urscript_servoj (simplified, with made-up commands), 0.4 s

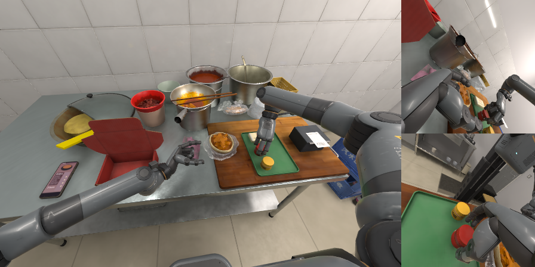R joints 64 61 -73 67 118 -99 -132, 532 -359 80, 1 1 -100, -85 52 0, 62, tips 16 7 123, 27 86 125, 6 86 125, -13 41 66. L joints 28 52 -59 117 126 10 20, 491 -55 141, -2 -100 1, -99 2 12, 53, tips 16 1 123, 28 -93 125, 6 -43 74, -13 -40 66. Torso joints 672. Base. Head -8 46. Camera 131 -12 628, 69 -10 -72, -14 -99 0
right: servoj([1.1145, 1.0695, -1.2822, 1.1712, 2.0611, -1.7363, -2.3042])
right: rq_move(89)
right: set_thumb([0.016, 0.007, 0.123])
right: set_index([0.027, 0.086, 0.125])
right: set_middle([0.006, 0.086, 0.125])
right: set_ring([-0.013, 0.041, 0.066])
left: servoj([0.4856, 0.8994, -1.0284, 2.0387, 2.2042, 0.1714, 0.3431])
left: rq_move(115)
left: set_thumb([0.016, 0.001, 0.123])
left: set_index([0.028, -0.093, 0.125])
left: set_middle([0.006, -0.043, 0.074])
left: set_ring([-0.013, -0.040, 0.066])
set_torso([0.672])
set_base([0.000, 0.000, 0.0000])
set_head([-0.1384, 0.8033])

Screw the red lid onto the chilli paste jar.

right: servoj([1.1117, 1.0705, -1.2822, 1.1751, 2.0585, -1.7301, -2.3039])
right: rq_move(101)
right: set_thumb([0.016, 0.011, 0.123])
right: set_index([0.027, 0.083, 0.125])
right: set_middle([0.006, 0.083, 0.124])
right: set_ring([-0.013, 0.041, 0.065])
left: servoj([0.4838, 0.8984, -1.0273, 2.0380, 2.2027, 0.1702, 0.3436])
left: set_middle([0.006, -0.043, 0.075])
set_base([0.000, 0.000, -0.0002])
